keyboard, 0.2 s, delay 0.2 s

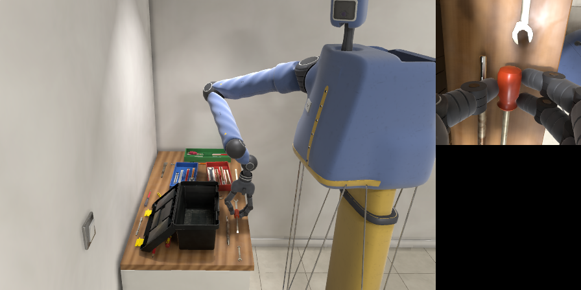R 105 1008 1552, -18 98 -1, 98 18 2, 21, tips 0 -21 176, 15 23 178, -15 21 178. Base. Camera 1061, 1 39 92, 100 -1 0

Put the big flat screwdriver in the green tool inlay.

> r3 x15
